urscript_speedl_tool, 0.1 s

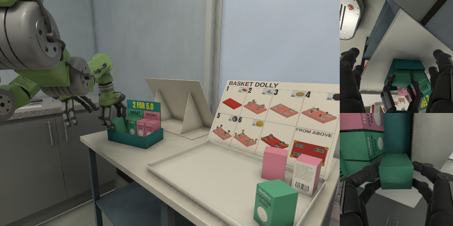R -246 233 837, 12 97 19, -48 23 -85, 51, tips 18 -34 146, 18 34 146, -18 34 147, -18 -34 146. L -394 205 846, 36 93 10, 23 -19 96, 126, tips 19 74 147, 18 -74 146, -18 -74 146, -18 74 147. Base. Camera 320, 0 23 97, 100 1 0

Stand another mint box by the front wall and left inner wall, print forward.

speedl(in_tool([-0.001, 0.003, 0.009, 0.00, 0.00, 0.00]), a=5) # right
rq_move(152) # right
set_thumb([0.000, -0.030, 0.005]) # right
set_index([0.000, 0.040, 0.005]) # right
set_middle([0.000, 0.040, 0.005]) # right
set_ring([0.000, -0.036, 0.005]) # right
speedl(in_tool([0.000, 0.000, 0.000, 0.00, 0.00, 0.00]), a=5) # left
rq_move(1) # left
set_thumb([0.000, 0.000, 0.000]) # left
set_index([0.000, 0.000, 0.000]) # left
set_middle([0.000, 0.000, 0.000]) # left
set_ring([0.000, 0.000, 0.000]) # left
set_base([0.000, 0.000, 0.00])
